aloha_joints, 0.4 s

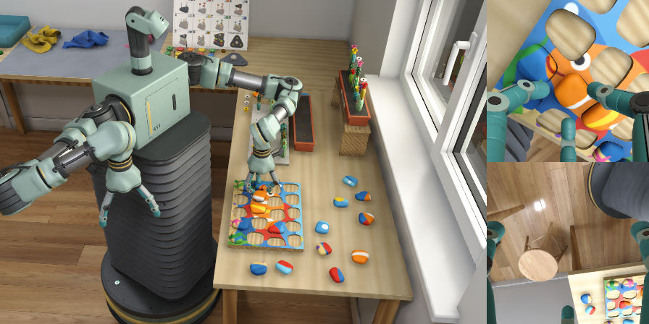R joints 109 80 -78 136 -118 139 108, 280 -360 262, 0 0 -100, 17 99 0, 142, tips 0 -82 147, 71 41 147, -71 41 147. L joints 78 32 -87 117 -137 112 58, 422 112 63, 0 1 -100, 98 18 1, 48, tips 0 32 146, 28 -16 146, -28 -16 146. Torso joints 321. Base. Camera 1037 -974 1181, -42 66 -63, 83 55 2
[1.368, 0.562, -1.525, 2.035, -2.396, 1.947, 1.016, 0.34, 0.000, 0.032, 0.146, 0.028, -0.016, 0.146, -0.028, -0.016, 0.146, 1.898, 1.400, -1.354, 2.381, -2.053, 2.419, 1.879, 1.00, 0.000, -0.082, 0.147, 0.071, 0.041, 0.147, -0.071, 0.041, 0.147, 0.321, 0.000, 0.000, 0.000]

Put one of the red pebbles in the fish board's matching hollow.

[1.476, 0.878, -1.473, 2.267, -2.268, 1.995, 0.878, 0.35, 0.000, 0.033, 0.146, 0.029, -0.017, 0.146, -0.029, -0.016, 0.146, 1.898, 1.400, -1.354, 2.381, -2.053, 2.419, 1.879, 1.00, 0.000, -0.082, 0.147, 0.071, 0.041, 0.147, -0.071, 0.041, 0.147, 0.321, 0.000, 0.000, 0.000]
